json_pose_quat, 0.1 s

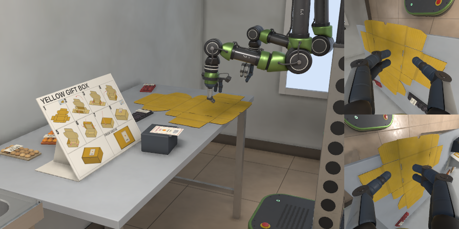R 385 -179 137, 10 57 -81, 5 81 58, 45, tips 0 -32 146, 12 31 147, -12 31 147. L 400 226 137, 5 -58 -81, 2 82 -58, 45, tips 0 32 145, 12 -31 147, -12 -31 147. Base. Camera -236 1911 632, 43 -85 -31, -89 -45 0
{"right": {"position": [0.385, -0.179, 0.137], "rotation": [0.039, 0.037, 0.951, 0.304], "gripper": 0.045, "thumb": [0.000, -0.032, 0.146], "index": [0.012, 0.031, 0.147], "middle": [-0.012, 0.031, 0.147]}, "left": {"position": [0.400, 0.226, 0.137], "rotation": [0.025, 0.002, 0.953, -0.303], "gripper": 0.045, "thumb": [0.000, 0.032, 0.145], "index": [0.012, -0.031, 0.147], "middle": [-0.012, -0.031, 0.147]}, "base": [0.000, 0.000, 0.000]}

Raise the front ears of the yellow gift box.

{"right": {"position": [0.385, -0.180, 0.109], "gripper": 0.046}, "left": {"position": [0.400, 0.226, 0.109], "gripper": 0.046}}
